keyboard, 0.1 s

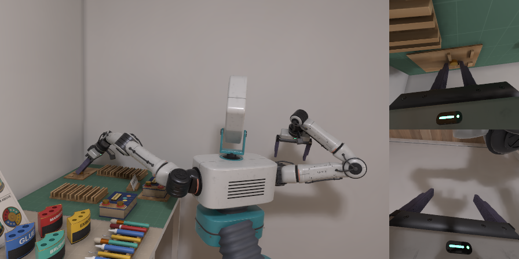R 508 354 1403, 12 82 55, -97 -1 23, 128. L -596 535 1505, -64 77 6, -11 -1 -99, 36. Base. Camera 561, 1 17 98, 100 -6 0

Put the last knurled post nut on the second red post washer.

L> x36
